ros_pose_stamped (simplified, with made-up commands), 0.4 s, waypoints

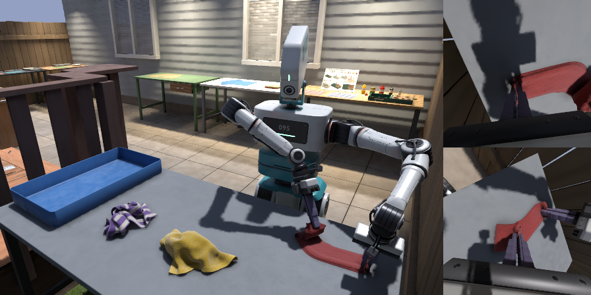R 382 218 74, 30 44 -85, 63 58 52, 5. L 435 404 18, -34 -10 -94, -1 -99 11, 5. Base. Camera 1342 375 739, -81 -47 -37, -50 87 -1
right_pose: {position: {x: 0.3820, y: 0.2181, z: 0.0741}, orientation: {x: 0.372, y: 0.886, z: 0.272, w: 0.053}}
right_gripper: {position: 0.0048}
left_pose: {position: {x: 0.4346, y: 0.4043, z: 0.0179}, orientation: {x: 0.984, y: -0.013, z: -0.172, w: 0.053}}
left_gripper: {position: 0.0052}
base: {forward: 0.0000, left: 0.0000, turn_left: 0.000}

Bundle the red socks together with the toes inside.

right_pose: {position: {x: 0.3958, y: 0.2380, z: 0.0534}, orientation: {x: 0.364, y: 0.881, z: 0.296, w: 0.060}}
right_gripper: {position: 0.0158}
left_pose: {position: {x: 0.4340, y: 0.4053, z: 0.0145}, orientation: {x: 0.984, y: -0.013, z: -0.172, w: 0.051}}
left_gripper: {position: 0.0000}
